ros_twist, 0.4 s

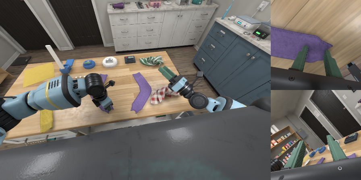R 468 -210 1054, 82 53 23, 57 -67 -48, 50. L 407 111 869, 1 1 -100, -83 -56 -1, 37. Base. Head -10 55. Camera 140 -12 1381, 57 -10 -82, -17 -99 0

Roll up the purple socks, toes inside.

right_twist: {linear: {x: 0.000, y: 0.000, z: 0.000}, angular: {x: 0.00, y: 0.00, z: 0.00}}
right_gripper: {position: 0.050}
left_twist: {linear: {x: 0.000, y: 0.000, z: -0.007}, angular: {x: 0.00, y: 0.00, z: 0.00}}
left_gripper: {position: 0.037}
cmd_vel: {linear: {x: 0.000, y: 0.000}, angular: {z: 0.000}}
head: {pan: 0.00, tilt: 0.00}
